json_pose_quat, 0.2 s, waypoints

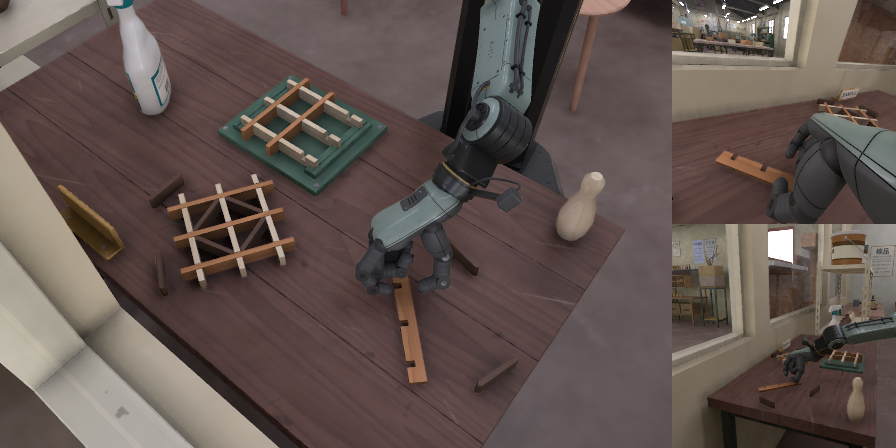R 745 144 30, 39 26 -88, 60 -80 2, 20, tips 22 29 128, 23 84 130, 8 52 90, -13 49 79. Base. Camera 1151 296 777, -50 -33 -80, -52 85 -2
{"arm": {"position": [0.745, 0.144, 0.030], "rotation": [0.065, -0.920, -0.307, -0.233], "gripper": 0.020, "thumb": [0.022, 0.029, 0.128], "index": [0.023, 0.084, 0.130], "middle": [0.008, 0.052, 0.090], "ring": [-0.013, 0.049, 0.079]}, "base": [0.000, 0.000, 0.000]}

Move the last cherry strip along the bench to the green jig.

{"arm": {"position": [0.746, 0.144, 0.028], "rotation": [0.065, -0.921, -0.307, -0.232], "thumb": [0.023, 0.028, 0.128], "index": [0.023, 0.083, 0.131], "middle": [0.008, 0.053, 0.090]}}
